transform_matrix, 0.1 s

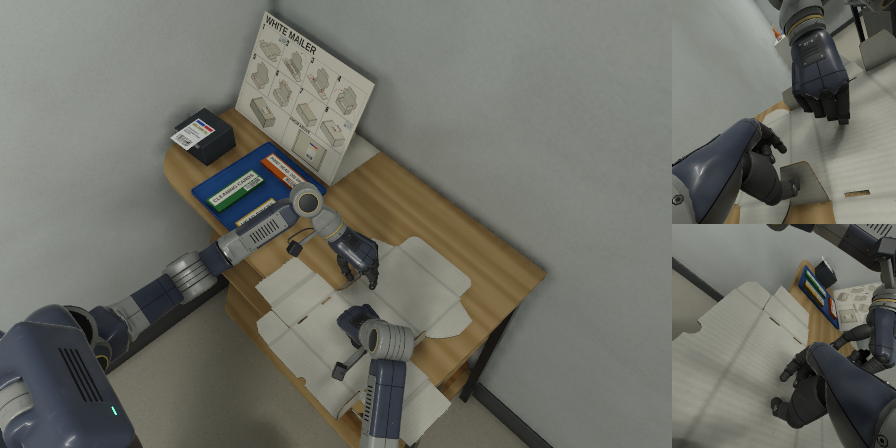R 537 -32 867, 14 -2 -99, 12 99 0, 14, tips 14 26 123, 16 65 124, 6 43 72, -10 40 64, -21 39 58. L 636 55 902, 5 -17 -98, -26 95 -18, 26, tips 15 -19 125, 15 -74 126, 6 -44 74, -10 -40 66, -21 -39 59. Base. Camera 138 -393 2019, 41 43 -80, 73 -68 0
right matrix: -0.982 0.125 0.144 0.537 0.123 0.992 -0.022 -0.032 -0.146 -0.004 -0.989 0.867; gripper: 0.014; thumb: 0.014 0.026 0.123; index: 0.016 0.065 0.124; middle: 0.006 0.043 0.072; ring: -0.010 0.040 0.064; little: -0.021 0.039 0.058
left matrix: -0.963 -0.265 0.048 0.636 -0.269 0.947 -0.174 0.055 0.000 -0.180 -0.984 0.902; gripper: 0.026; thumb: 0.015 -0.019 0.125; index: 0.015 -0.074 0.126; middle: 0.006 -0.044 0.074; ring: -0.010 -0.040 0.066; little: -0.021 -0.039 0.059
base: 0.000 0.000 0.000

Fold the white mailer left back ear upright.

right matrix: -0.983 0.125 0.133 0.537 0.122 0.992 -0.026 -0.033 -0.135 -0.009 -0.991 0.852; gripper: 0.023; thumb: 0.015 0.020 0.125; index: 0.015 0.073 0.125; ring: -0.010 0.040 0.065
left matrix: -0.963 -0.268 0.023 0.637 -0.269 0.961 -0.069 0.036 -0.003 -0.072 -0.997 0.887; gripper: 0.023; thumb: 0.016 -0.021 0.125
